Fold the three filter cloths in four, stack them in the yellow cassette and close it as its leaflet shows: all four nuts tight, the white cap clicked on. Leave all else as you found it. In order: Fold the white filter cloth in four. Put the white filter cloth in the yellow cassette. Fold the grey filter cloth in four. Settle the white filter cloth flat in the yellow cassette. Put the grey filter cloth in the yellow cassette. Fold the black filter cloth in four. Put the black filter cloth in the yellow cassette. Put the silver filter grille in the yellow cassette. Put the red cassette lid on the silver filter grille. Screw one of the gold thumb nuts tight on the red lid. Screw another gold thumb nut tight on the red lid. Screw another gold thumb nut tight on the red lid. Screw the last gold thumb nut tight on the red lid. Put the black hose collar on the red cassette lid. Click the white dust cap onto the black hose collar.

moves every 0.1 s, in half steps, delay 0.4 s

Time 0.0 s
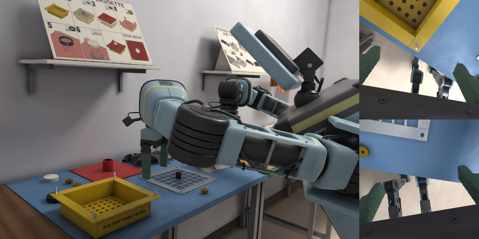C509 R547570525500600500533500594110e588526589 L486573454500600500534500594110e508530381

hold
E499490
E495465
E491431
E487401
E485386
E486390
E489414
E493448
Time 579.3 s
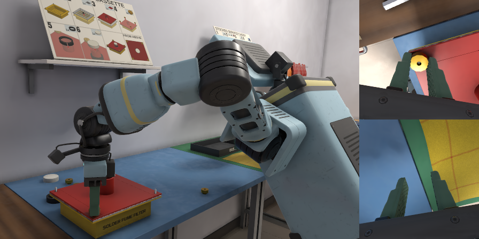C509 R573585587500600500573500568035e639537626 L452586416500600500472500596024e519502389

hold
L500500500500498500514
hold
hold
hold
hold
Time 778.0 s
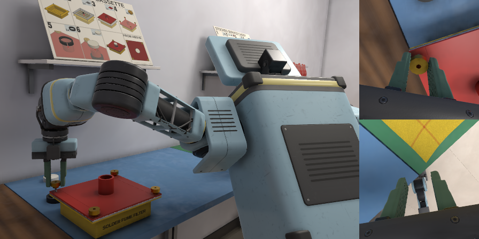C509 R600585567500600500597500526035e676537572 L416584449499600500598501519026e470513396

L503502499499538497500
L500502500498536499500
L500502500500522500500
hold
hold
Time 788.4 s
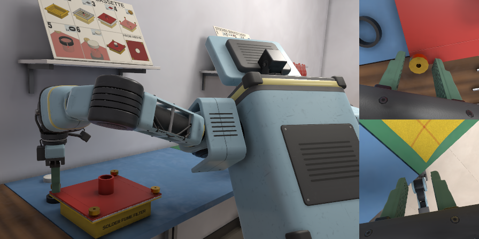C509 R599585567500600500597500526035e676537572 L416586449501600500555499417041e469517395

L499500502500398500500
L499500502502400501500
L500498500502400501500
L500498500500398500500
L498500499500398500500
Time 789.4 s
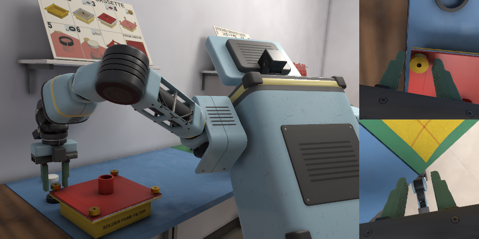C509 R599585567500600500597500526035e676537572 L416586449501600500563499578041e471503403

hold
hold
hold
L500500500500500500496
hold
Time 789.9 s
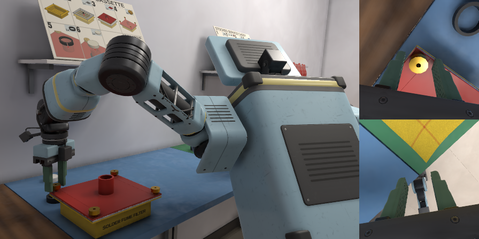C509 R599585567500600500597500526035e676537572 L416586449500600501532500595041e471500405

L500500500500500500496
L500500500500500500496
hold
L500500500500500500496
hold
L500500500500500500496
hold
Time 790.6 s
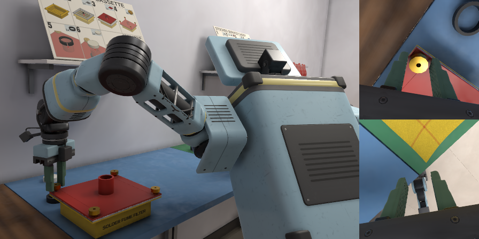C509 R599585567500600500597500526035e676537572 L416586449500600501532500595033e471500405

L502500501500500500496
hold
hold
hold
L500500500
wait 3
L500500500500518500500
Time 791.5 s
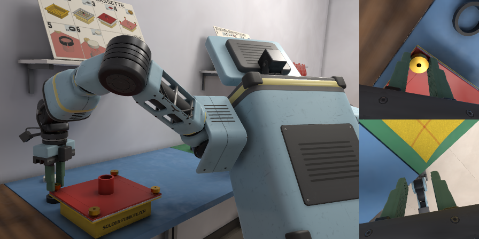C509 R600585567500600500597500526035e676537572 L416586449500600500532500595026e471500405

L500500500498550499500
L500500500498572499500
L500500500500580500500
L500500500500580500500
L500500500500580500500
L500500500500580500500
L500500500498580499500
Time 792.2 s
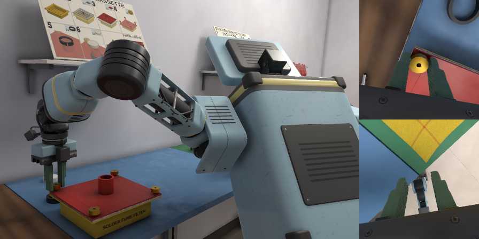C509 R599585567500600500597500526035e676537572 L416586449500600500565500576026e471504402

L500500500498580499500
L500500500500580500500
L500500500500582500500
L500502500501580498500
L500502500501580498500
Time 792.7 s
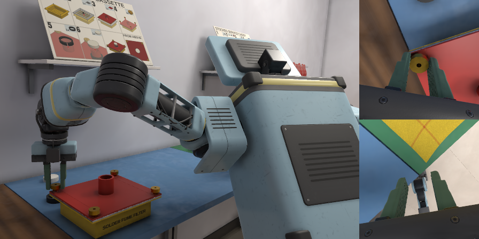C509 R600585567500600500597500526035e676537572 L416586449500600500599500511026e470510398

L500500500500582500500
L500500500500582500500
L500500500500580500500
L500500500500580500500
L500500500500580500500
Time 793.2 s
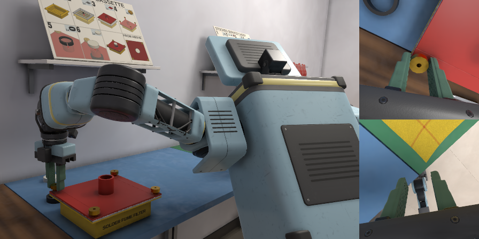C509 R600585567500600500597500526035e676537572 L416586449501600500580499441026e469515396

L500500500500580500500
L500500500500580500500
L500500500500580500500
L500500500500564500500
L502500501500532500500
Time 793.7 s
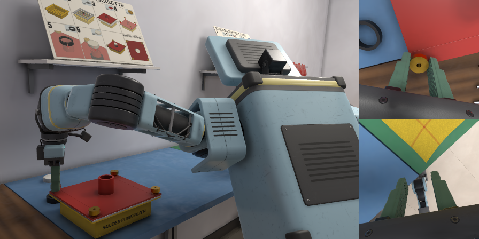C509 R599585567500600500597500526035e676537572 L416586449501600500518500402026e469519394

hold
hold
L500500500500500500515
hold
hold
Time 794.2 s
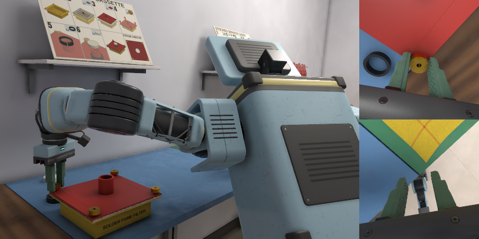C509 R599585567500600500597500526035e676537572 L416586449500600500468500405026e469521393

hold
hold
L500500500500478500500
L500500500500438500500
L500498500500408500500
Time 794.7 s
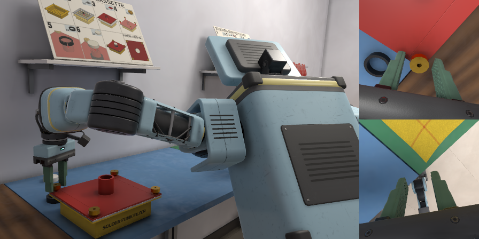C509 R600585567500600500597500526035e676537572 L416586449500600500468500405041e469521394

L500498500500400500500
L498500499499400502500
L500500500500400500500
L500500500500400500500
L500500500500398500500
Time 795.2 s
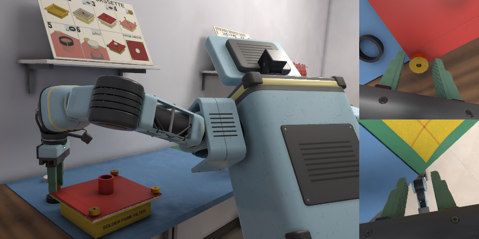C509 R599585567500600500597500526035e676537572 L416586449501600500525500403041e469517395

L500500500499398502500
L500498500499400502500
L500498500502400501500
L500500500502400501500
L500500500500400500500
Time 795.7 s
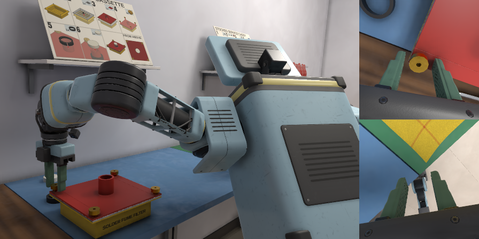C509 R599585567500600500597500526035e676537572 L416586449500600499593500463041e470511398

L500500500500400500500
L498500499500400500500
L500500500502400501500
L499500502502400501500
L499500502500428500500
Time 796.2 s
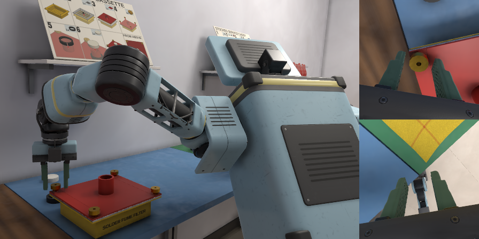C509 R599585567500600500597500526035e676537572 L416586449500600500585500552041e471503402

L500498500500470500500
L500500500500494500500
hold
L500500500
hold
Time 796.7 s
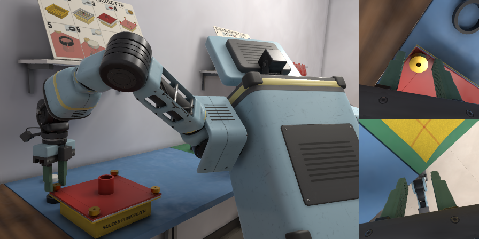C509 R599585567500600500597500526035e676537572 L416586449500600500532500595041e471498407

hold
L500500500500500500496
hold
L500500500500500500496
hold
L500500500500500500496
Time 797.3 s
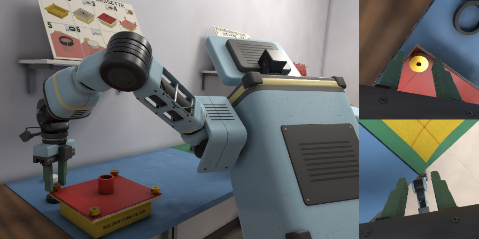C509 R599585567500600500597500526035e676537572 L416586449500600500532500595037e471498407

hold
L500500500500500500496
hold
L500500500500500500496
hold
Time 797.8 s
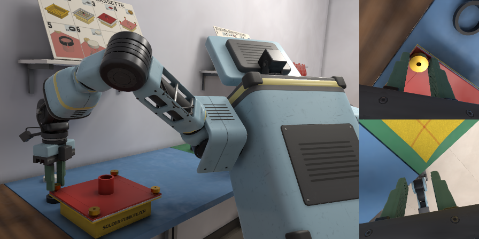C509 R599585567500600500597500526035e676537572 L416586449500600500532500595029e471498407

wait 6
L500500500500510500500
L500500500500540500500
L500500500500568500500
L500500500500580500500
L500500500500580500500
L500502500500580500500
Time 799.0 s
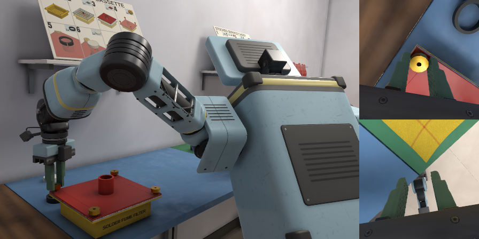C509 R600585567500600500597500526035e676537572 L416586449500600500544500590026e471499406

L500502500500580500500
L500502500498580499500
L500500500498580499500
L500500500500580500500
L501500498500580500500
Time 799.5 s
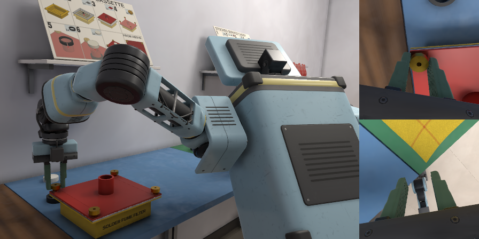C509 R600585567500600500597500526035e676537572 L416586449500600500593500537026e471506401

L501500498500580500500
L500500500500580500500
L500500500500582500500
L502500501500580500500
L503500499498580499500
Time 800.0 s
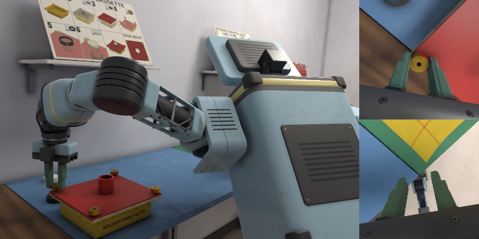C509 R600585567500600500597500526035e676537572 L416586449500600500593500464026e470511397

L503500499499580497500
L501500498499582497500
L501500498500580500500
L503500499500580500500
L502500501498580499500
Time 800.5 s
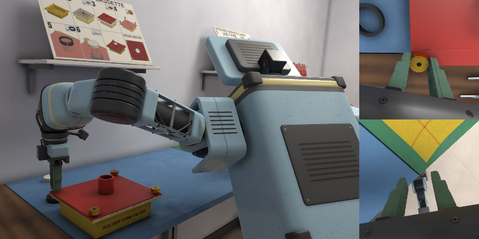C509 R599585567500600500597500526035e676537572 L416586449500600500544500410027e470516395

L502500501498570499500
L502500501500540500500
L502500501501514498500
hold
hold
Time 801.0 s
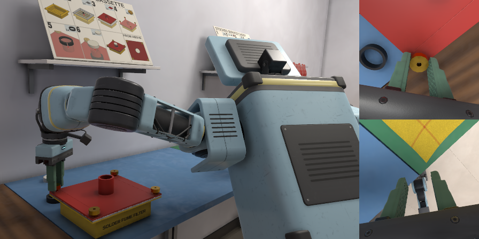C509 R599585567500600500597500526035e676537572 L416586449500600500474500404026e469520394

L500500500500500500515
hold
hold
hold
hold
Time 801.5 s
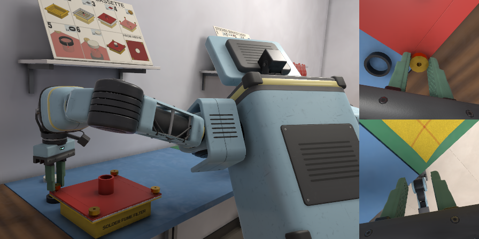C509 R599585567500600500597500526035e676537572 L416586449500600500467500406035e469520394

L500500500500488500500
L500500500500450500500
L500498500500416500500
L500498500500400500500
L500500500499398502500
L500500500499400502500
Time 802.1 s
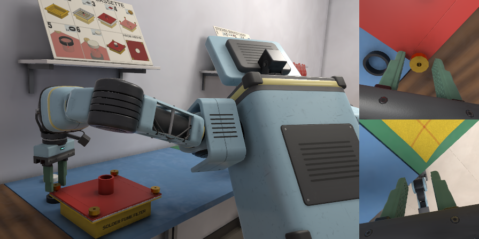C509 R599585567500600500597500526035e676537572 L416586449500600500482500402041e469519394

L500500500500400500500
L500500500502398501500
L498500499502398501500
L500498500500400500500
L500498500500400500500
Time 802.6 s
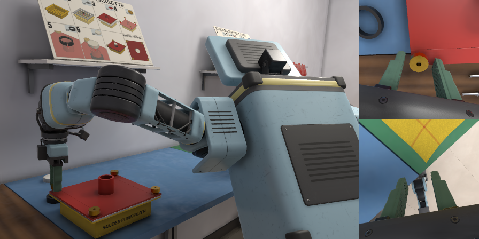C509 R600585567500600500597500526035e676537572 L416586449501600499568499426041e470513397

L500500500500398500500
L500500500500398500500
L500500500500400500500
L499500502499400502500
L499500502499400502500
